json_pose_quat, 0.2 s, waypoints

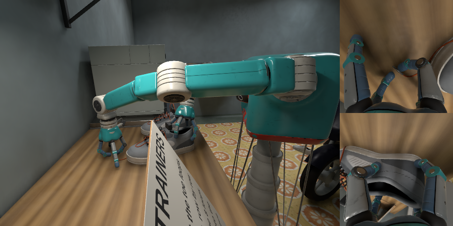R 372 196 62, 8 41 -91, -99 13 -3, 83, tips 0 -50 123, 56 0 123, 0 47 123, -56 0 123. L 620 328 6, 0 1 -100, -70 -71 -1, 14, tips 0 13 112, 85 0 117, 0 -14 112, -90 0 114. Base. Camera 207 803 364, 31 -90 -30, -95 -32 -3
{"right": {"position": [0.372, 0.196, 0.062], "rotation": [0.168, -0.647, 0.732, 0.131], "gripper": 0.083, "thumb": [0.000, -0.050, 0.123], "index": [0.056, 0.000, 0.123], "middle": [0.000, 0.047, 0.123], "ring": [-0.056, 0.000, 0.123]}, "left": {"position": [0.620, 0.328, 0.006], "rotation": [0.004, -0.926, 0.379, 0.001], "gripper": 0.014, "thumb": [0.000, 0.013, 0.112], "index": [0.085, 0.000, 0.117], "middle": [0.000, -0.014, 0.112], "ring": [-0.090, 0.000, 0.114]}, "base": [0.000, 0.000, 0.000]}

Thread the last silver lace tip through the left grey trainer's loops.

{"right": {"position": [0.372, 0.196, 0.061], "rotation": [0.168, -0.646, 0.732, 0.135], "gripper": 0.068, "thumb": [0.001, -0.021, 0.117], "index": [0.006, 0.002, 0.109], "middle": [0.010, 0.001, 0.107], "ring": [-0.020, 0.002, 0.119]}, "left": {"position": [0.619, 0.330, 0.005], "rotation": [0.005, -0.926, 0.379, 0.003], "index": [0.099, 0.000, 0.106], "middle": [0.000, -0.014, 0.111], "ring": [-0.095, 0.000, 0.110]}}
